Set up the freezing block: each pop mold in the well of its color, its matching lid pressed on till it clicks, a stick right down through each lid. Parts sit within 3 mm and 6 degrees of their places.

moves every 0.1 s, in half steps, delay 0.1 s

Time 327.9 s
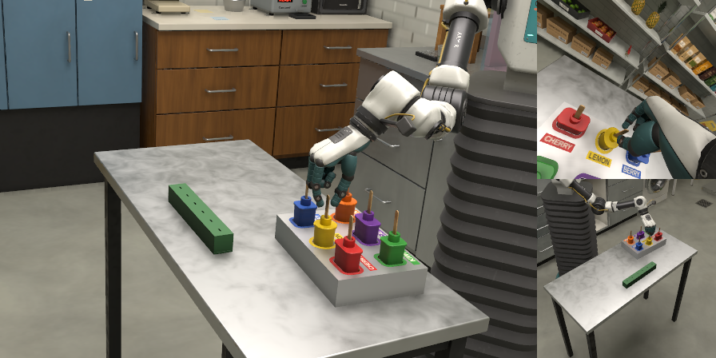C521 R536626550497600500404497472004t515533625i516561626m506543574r490540566l478539559e602598624

Rt500507500i500494500
Rt500506500i501494500
Rt500505499i501494499
Rt501506498i501495498m500500499
Rt501511496i501491496m500500497r500501498l501500498
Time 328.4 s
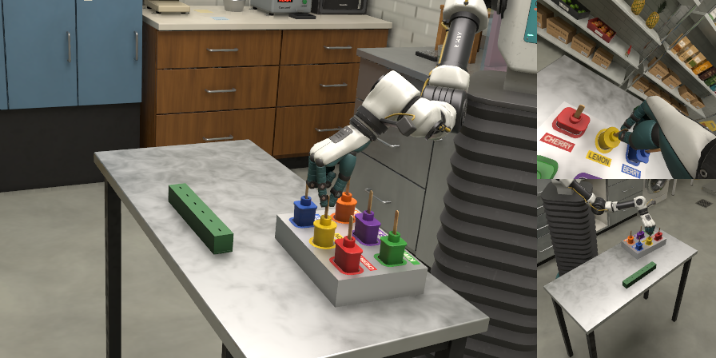C521 R536626550497600500404497472000t515540625i516554626m506543574r490540566l478539559e602598624

Rt501516494i502487494r500500497
Rt501514494m500500497r500500497l501500497
Rt502514495m500500497r500500497
Rt502513495i502486495m500500497r500500497l501500498
R502498501m500500497r500500497l500500498
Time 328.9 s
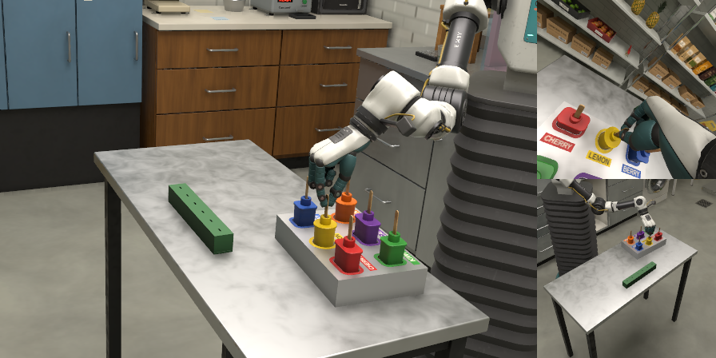C521 R536626550497600500404497472000t515542624i516554625m507543569r490540561l479539556e602598624

R504500501
R503500503500504500500m500500497r500501497l500500498
R503500503500510500500
R502500501500514500500m500500497r500501498l500501498
R502500501500516500500
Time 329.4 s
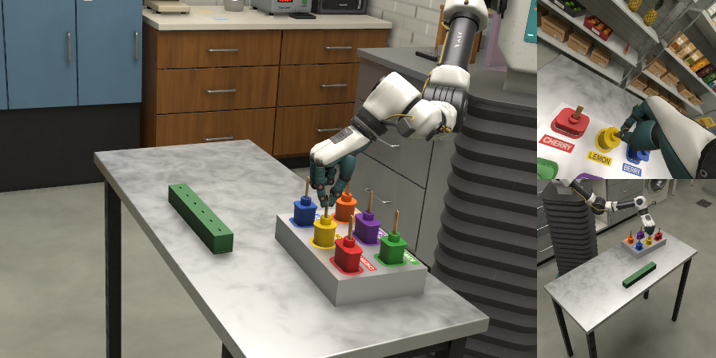C521 R536626551497600500403497476000t514542624i516554626m507544566r490541558l479540553e603598624

R504500501500514500500
Rt503513495m500501498r499501499l500501499
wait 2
Rr500501499
R501500502500502500500
R503502503500508500500
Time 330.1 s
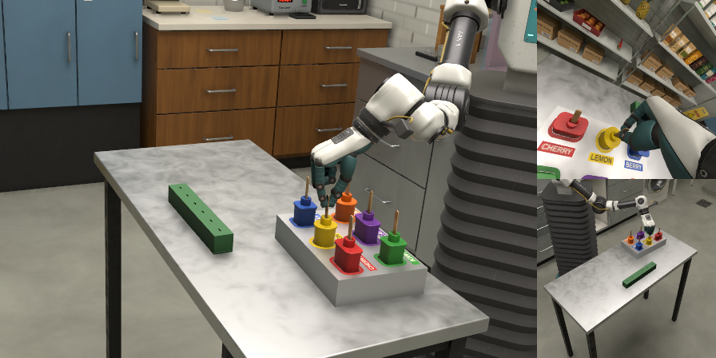C521 R536626550497600500401497483000t515542624i516553626m507545563r490542556l478541551e603597622

R505502504500512500500
R506502502500512500500
R504502501500510500500
hold
hold
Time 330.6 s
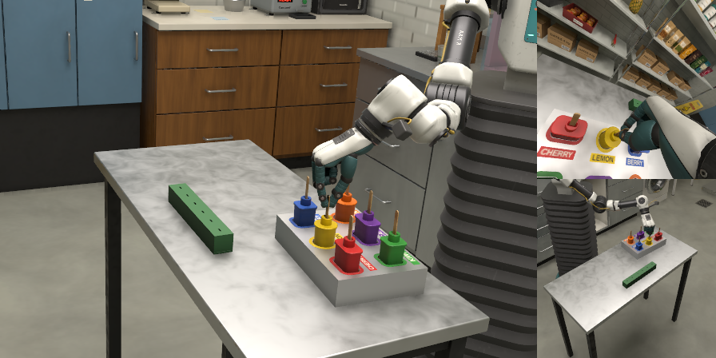C521 R537626550497600499400497492000t514542624i516553626m507545563r490543556l478541551e603595621

hold
Rt504518493i504482492
Rt504520492i504481491
R503504503
R503508503r500501500
R503508503502504499500
R503508503502510499500
R503508503501512498500
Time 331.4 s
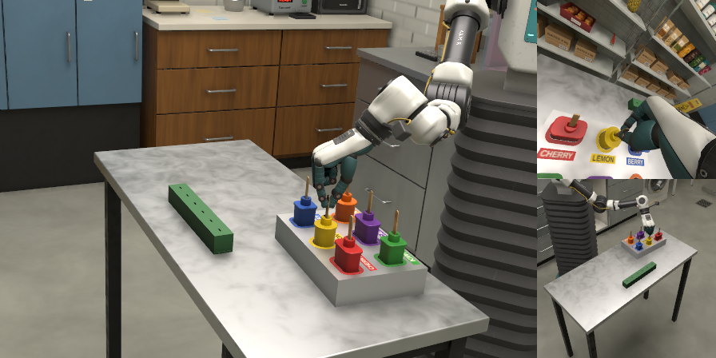C521 R537626550497600500400497493000t514542624i516553625m507545563r490543556l478541551e603595620

R503506503500512500500
hold
hold
hold
R503506503502506499500
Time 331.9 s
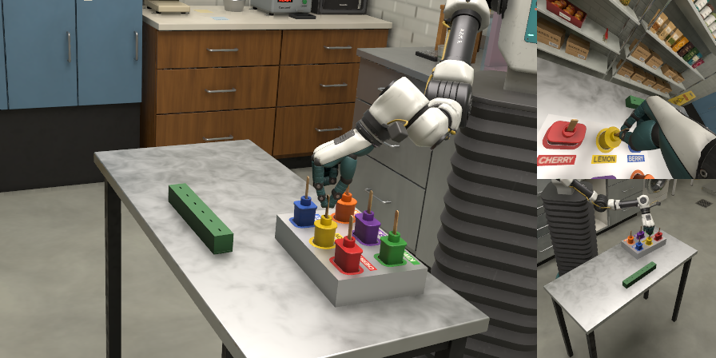C521 R537626550497600500400497500000t514542624i516553625m507545563r490543556l478541551e603594619

R503506503502512499500
R504508501501516498500
R506506502500514500500
R505506504500510500500t506520492
hold
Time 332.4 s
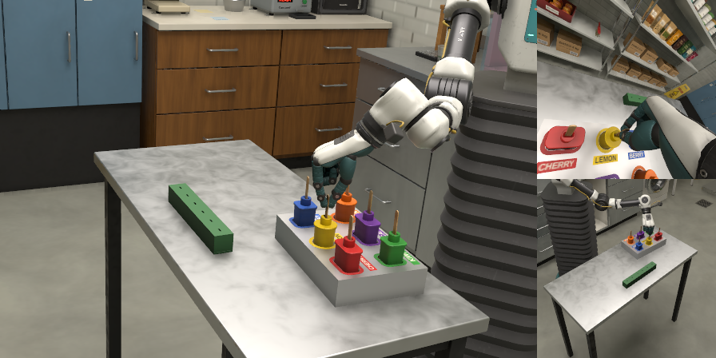C521 R537626550497600500401497510000t514542624i516553625m507545563r490543556l478541551e603591617

hold
R503506503502486499500
R503506503502474499500
R503506503501470498500
R503506503500472500500
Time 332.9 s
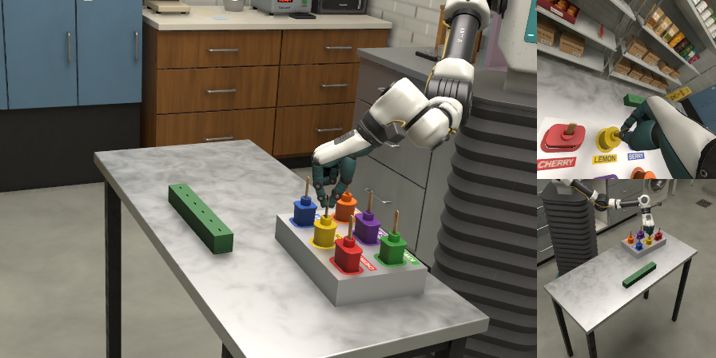C521 R536626550497600500400497503000t514542624i516553625m507545563r490543556l478541551e603593618

R503502503500474500500
R505498504502478501500
R504496501500480500500
R504498501500480500500
R503498503500484500500
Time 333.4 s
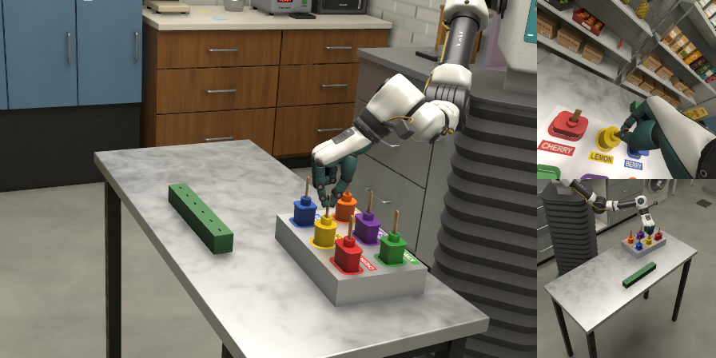C521 R537626550497600500402497480000t515542624i516553625m507545563r490543556l478541551e603598623

R503498503500488500500
hold
hold
hold
R504498501500494500500
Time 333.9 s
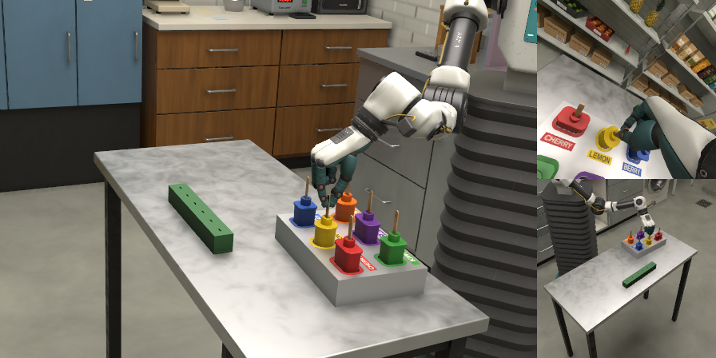C521 R537626551497600499404497473000t516542624i516553625m507545563r490543556l478541551e603598624

R502496501500490500500
R502496501500492500500
R502496501500496500500t503515494i502486494
Rt501505498i501495498
Rt500499500i500501500
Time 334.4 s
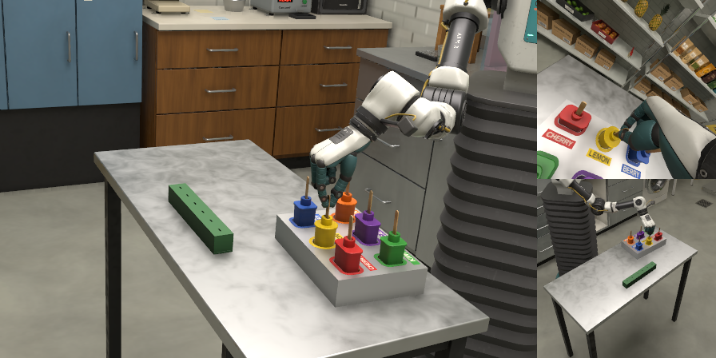C521 R537626551497600499405497468000t516542624i516553625m507545563r490543556l478541551e603599625

Rt500497500i500503500
Rt500495500i499505500
Rt500492500i499507500m500499505r500498503l500499501
Rt500494500i499505500r500499503l501498505
Ri500502500m500499508r500498506l500499504
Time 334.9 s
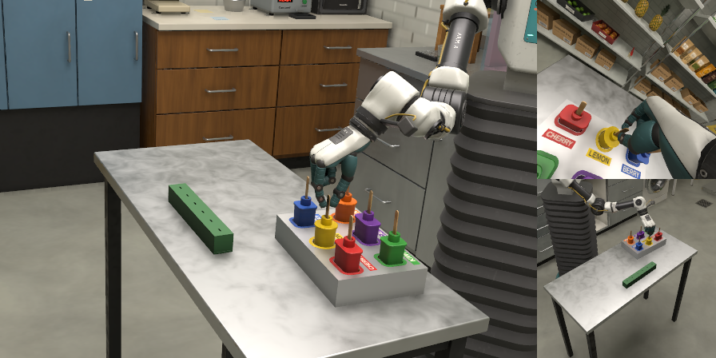C521 R537626551497600500405497468002t515534624i516560625m507544565r490542558l478541552e602599625

Rr500499504
Rm499501504l500500502
Rm500500502r500500502
Rm500500502r500500502
Rm500500502r500500502l501500502
Rr500500502
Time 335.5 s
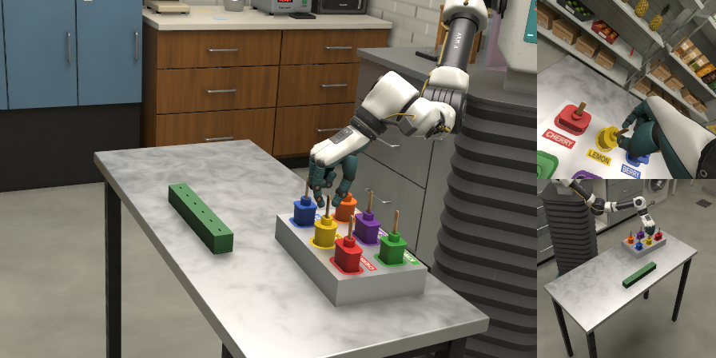C521 R537626551497600499405497468004t515533624i516561625m506543574r490541564l478540558e602599625

R504488501t499497500i499503500
R504474501l500500501
R503454503t500488500i500512500
R503436505t500478500i500522500r500499501
R503424518t500469500i499531500
R502418538t500468498i500529499
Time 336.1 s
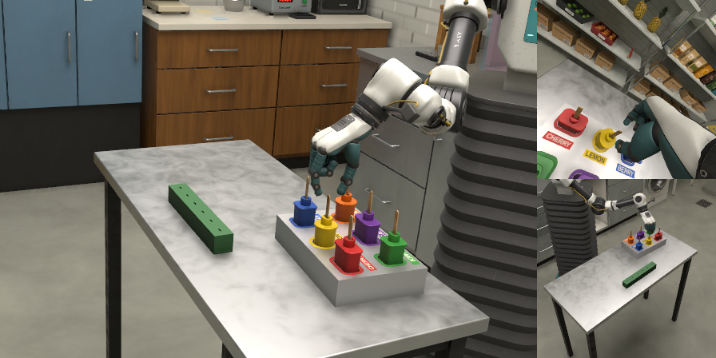C521 R537616551497600499405497468031t515515625i515579626m506544574r490540566l478540559e602597623

R502426561i500520498
R502438575
R503456571
R503468555
R504480532
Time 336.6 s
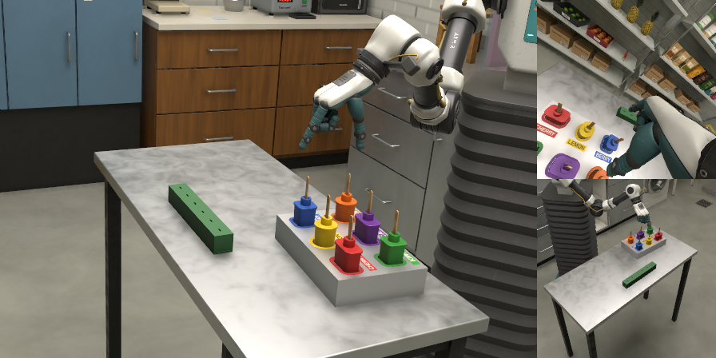C521 R537601567497600499405497468071t515488623i515605624m506544574r490540566l478540559e598601628

R502490515
R503494505
hold
hold
R501496502
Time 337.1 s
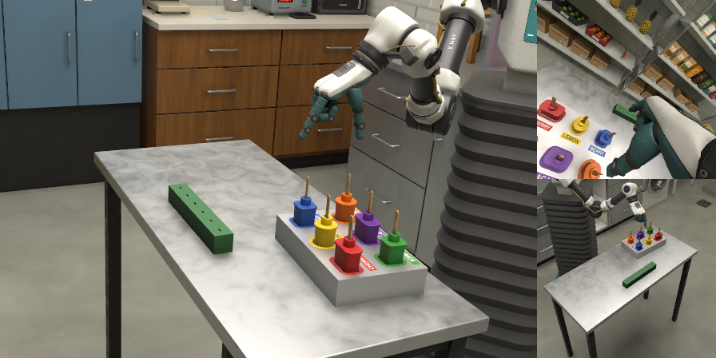C521 R537600569497600499405497468071t515488623i515605624m506544574r490540566l478540559e598601629

hold
hold
hold
hold
hold
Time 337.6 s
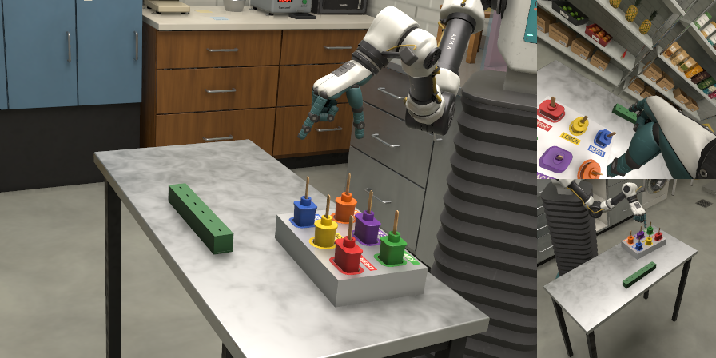C521 R537600570497600499405497468071t515488623i515605624m506544574r490540566l478540559e597601629

hold
hold
hold
hold
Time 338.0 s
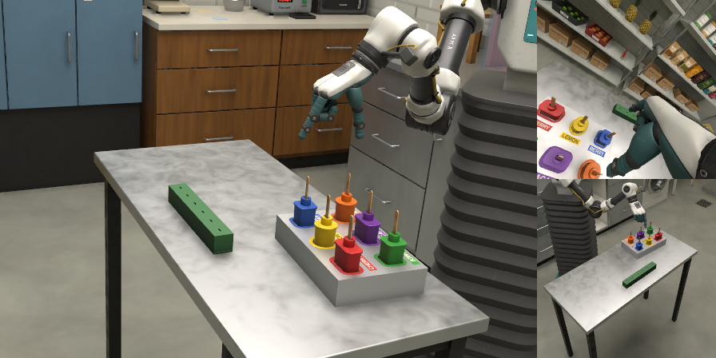C521 R537600570497600499405497468071t515488623i515605624m506544574r490540566l478540559e597601629

R504496501
hold
hold
hold
hold
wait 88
done
